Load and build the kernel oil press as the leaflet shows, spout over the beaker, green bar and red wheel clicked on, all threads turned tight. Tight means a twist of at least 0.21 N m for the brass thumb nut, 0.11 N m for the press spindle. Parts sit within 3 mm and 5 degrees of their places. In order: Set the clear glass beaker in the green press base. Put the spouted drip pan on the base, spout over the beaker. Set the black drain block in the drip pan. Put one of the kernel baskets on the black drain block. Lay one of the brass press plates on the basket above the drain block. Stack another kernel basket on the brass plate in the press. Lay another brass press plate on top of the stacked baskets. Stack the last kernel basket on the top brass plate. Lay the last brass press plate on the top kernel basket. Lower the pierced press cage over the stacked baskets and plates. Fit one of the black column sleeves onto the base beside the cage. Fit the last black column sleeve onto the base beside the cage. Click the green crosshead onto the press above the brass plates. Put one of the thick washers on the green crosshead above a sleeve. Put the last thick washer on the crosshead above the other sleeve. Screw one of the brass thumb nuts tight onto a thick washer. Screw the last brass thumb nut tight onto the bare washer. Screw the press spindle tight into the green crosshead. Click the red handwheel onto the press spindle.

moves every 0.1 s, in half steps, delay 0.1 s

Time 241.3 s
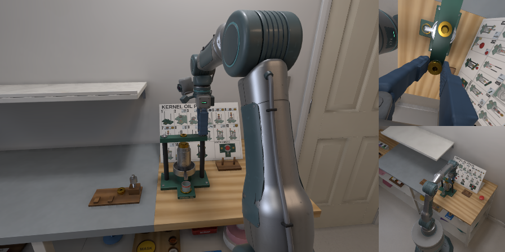C521 R513577433500600499503501600028e532498341

R515496492502622500500
R513496489501618497500
R511496488502598499500
R507496490501570499500
R503496492498538499500
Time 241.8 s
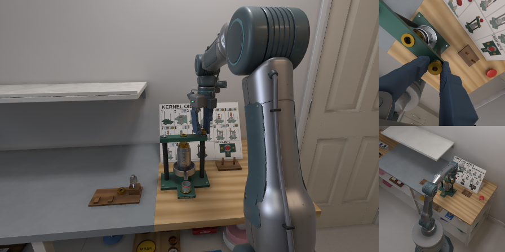C521 R516577432499600500585500553028e534497339

R503496495498514499500
hold
hold
R500496500501474498510
R498496504501446498508
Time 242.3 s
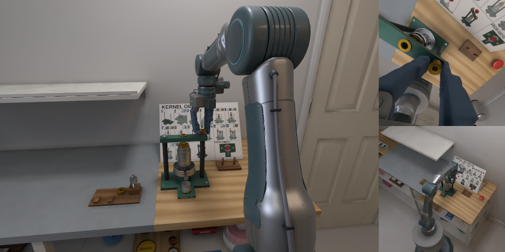C521 R517577431500600500590500544028e534497339

R496496507498414499500
R491498508498392499500
R486498508500380500500
R483498503500378500500
R485498499500378500500
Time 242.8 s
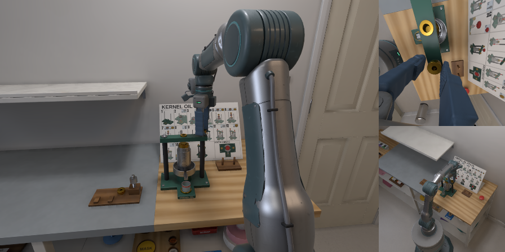C521 R514577433501600500524500597036e533498341

R485498495500378500500
R487498492500378500500
R487498489500378500500
R488498485498378499500
R491496483499378499500
